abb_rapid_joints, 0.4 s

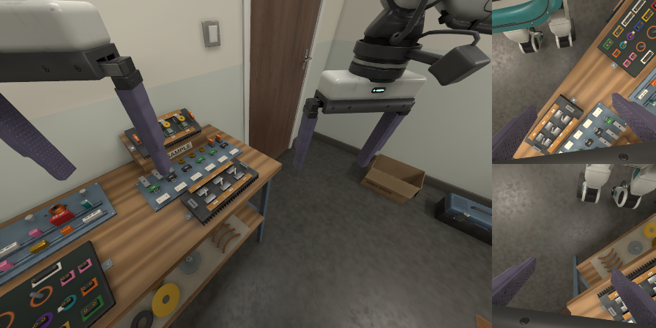R joints 125 47 -99 109 -62 98 -118, 392 -201 235, 0 0 -100, 0 100 0, 128. L joints 133 43 -92 111 129 -104 72, 332 170 304, 0 0 -100, 0 100 0, 128. Torso joints 352. Base. Head -4 44. Camera 152 -6 467, 72 -5 -69, -7 -100 0
T_ROB_R: MoveAbsJ [124.7,46.9,-99.3,109.0,-62.4,97.7,-117.8], vmax, fine, tool0;
T_ROB_R: g_MoveTo 128.0;
T_ROB_L: MoveAbsJ [132.7,43.4,-92.0,110.7,129.5,-103.6,71.6], vmax, fine, tool0;
T_ROB_L: g_MoveTo 128.0;
Set_torso [352.2];
Set_base [0.0,0.0,0.0];
Set_head [-4.1,43.6];

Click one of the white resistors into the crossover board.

T_ROB_R: MoveAbsJ [124.8,47.0,-99.3,109.2,-62.4,97.7,-117.7], vmax, fine, tool0;
T_ROB_L: MoveAbsJ [132.7,43.3,-92.0,110.7,129.5,-103.7,71.7], vmax, fine, tool0;
Set_base [0.0,0.0,13.0];
